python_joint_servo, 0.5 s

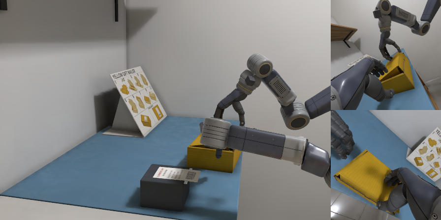R joints 1 62 -36 80 19 -107 38, 570 -38 935, -13 0 -99, 99 -3 -13, 54, tips 15 9 125, 21 81 126, 4 75 126, -13 85 121, -27 87 109. L joints 38 65 -58 52 122 -81 -78, 591 140 920, 6 -59 -81, -14 80 -59, 50, tips 15 -14 124, 21 -79 125, 4 -79 125, -13 -80 122, -27 -82 109. Torso joints 492. Base. Camera 489 1181 1253, 25 -95 -21, -97 -26 1
right.servo_j([0.015, 1.084, -0.630, 1.402, 0.329, -1.865, 0.664])
right.gripper.move(0.054)
right.move_thumb(0.015, 0.009, 0.125)
right.move_index(0.021, 0.081, 0.126)
right.move_middle(0.004, 0.075, 0.126)
right.move_ring(-0.013, 0.085, 0.121)
right.move_little(-0.027, 0.087, 0.109)
left.servo_j([0.665, 1.133, -1.010, 0.901, 2.131, -1.413, -1.366])
left.gripper.move(0.050)
left.move_thumb(0.015, -0.014, 0.124)
left.move_index(0.021, -0.079, 0.125)
left.move_middle(0.004, -0.079, 0.125)
left.move_ring(-0.013, -0.080, 0.122)
left.move_little(-0.027, -0.082, 0.109)
torso.move(0.492)
base.move(0.000, 0.000, 0.000)

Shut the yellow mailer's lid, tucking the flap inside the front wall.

right.servo_j([0.008, 1.102, -0.622, 1.384, 0.336, -1.871, 0.660])
right.gripper.move(0.060)
right.move_index(0.021, 0.084, 0.125)
right.move_middle(0.004, 0.084, 0.125)
right.move_ring(-0.013, 0.084, 0.121)
left.servo_j([0.665, 1.132, -1.010, 0.900, 2.131, -1.413, -1.367])
left.move_index(0.021, -0.078, 0.125)
left.move_middle(0.004, -0.079, 0.126)
